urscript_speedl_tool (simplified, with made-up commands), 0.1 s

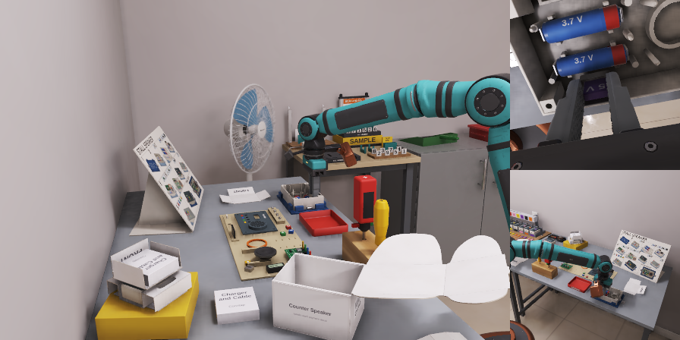R 184 466 1431, 0 100 0, -20 0 98, 23. Camera 515, -1 26 97, 100 4 0

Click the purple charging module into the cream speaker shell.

speedl(in_tool([0.000, 0.000, 0.000, 0.00, 0.00, 0.00]), a=5)
rq_move(254)
